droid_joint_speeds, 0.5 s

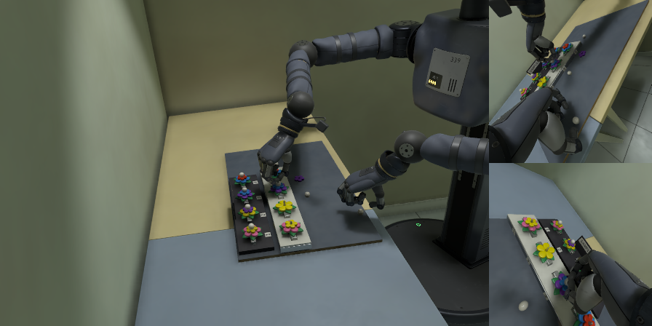R joints 87 25 -98 86 -125 58 -118, 640 -51 60, 1 1 -100, 98 20 1, 0, tips 17 40 106, 19 52 107, 6 43 74, -10 40 66, -21 39 59. L joints 72 53 -86 114 65 -50 18, 496 127 30, 0 0 -100, -67 74 0, 24, tips 17 -19 106, 16 -74 108, 7 -43 74, -10 -40 66, -22 -39 60. Torso joints 562. Camera 1059 810 667, -31 -82 -49, -91 40 -9

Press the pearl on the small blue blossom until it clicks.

[-0.07, -0.02, -0.03, -0.06, -0.05, -0.06, 0.01, 1.00, 0.006, 0.028, -0.022, 0.006, -0.026, -0.020, 0.000, 0.000, -0.009, 0.000, 0.000, -0.010, 0.002, 0.002, -0.008, 0.00, -0.01, 0.00, -0.02, 0.02, 0.00, -0.02, 0.75, 0.000, 0.000, 0.000, 0.000, 0.000, 0.000, 0.000, 0.000, 0.000, 0.000, 0.000, 0.000, 0.000, 0.000, 0.000, -0.001]
